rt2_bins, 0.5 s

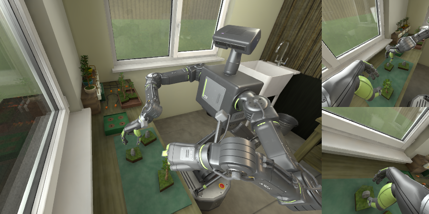R 566 22 117, 10 18 -98, 87 -50 0, 46, tips 15 16 125, 24 77 126, 6 77 125, -10 40 66, -21 39 59. L 446 284 292, -20 -42 -88, -87 49 -3, 27, tips 15 -26 124, 24 -67 125, 6 -68 125, -10 -40 66, -21 -39 60. Base. Camera 624 546 707, -31 -76 -58, -93 36 3

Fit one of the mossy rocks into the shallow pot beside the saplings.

0 125 124 123 128 128 130 130 128 128 128 128 128 128 128 128 128 128 128 128 128 128 128 128 128 128 128 128 128 183 128 128 128 128 128 128 128 128 128 128 128 128 128 128 128 128 128 128
